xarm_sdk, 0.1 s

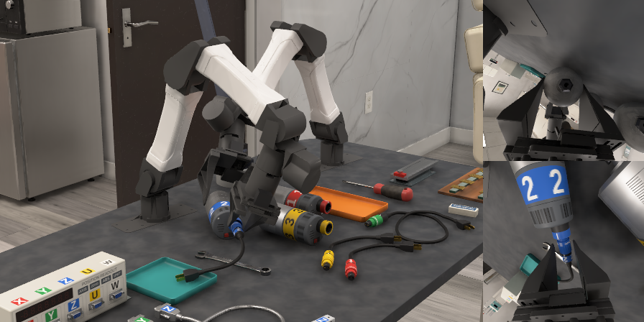R 311 -275 53, -27 -26 -93, 52 77 -37, 33. L 162 -196 34, 53 -59 -60, 52 79 -32, 65. Camera 1443 -1304 661, -70 65 -30, 68 74 -1
right.set_servo_cartesian([311.4, -274.9, 52.6, -158.3, -4.4, 144.3])
right.set_gripper_position(380)
left.set_servo_cartesian([161.9, -195.6, 34.3, -152.1, 46.9, 167.8])
left.set_gripper_position(737)

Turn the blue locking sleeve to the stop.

right.set_servo_cartesian([310.8, -273.1, 51.4, -159.3, -4.5, 144.6])
left.set_gripper_position(623)
